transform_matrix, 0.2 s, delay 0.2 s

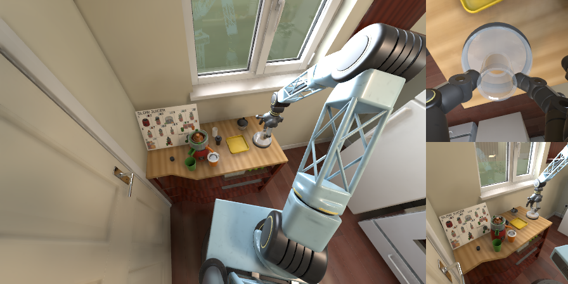R 714 -37 154, -1 1 -100, 100 0 -1, 42, tips 0 -34 175, 30 94 176, 0 32 177, -30 96 176. Camera 13 215 919, 59 10 -80, 17 -99 0
matrix: -0.001 1.000 -0.010 0.714 1.000 0.001 0.012 -0.037 0.012 -0.010 -1.000 0.154; gripper: 0.042; thumb: 0.000 -0.034 0.175; index: 0.030 0.094 0.176; middle: 0.000 0.032 0.177; ring: -0.030 0.096 0.176

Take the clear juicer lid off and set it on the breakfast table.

matrix: 0.025 1.000 -0.009 0.717 1.000 -0.025 0.004 -0.045 0.004 -0.009 -1.000 0.100; gripper: 0.028; thumb: 0.000 0.002 0.161; index: 0.030 0.095 0.176; middle: 0.000 -0.022 0.150; ring: -0.030 0.095 0.176
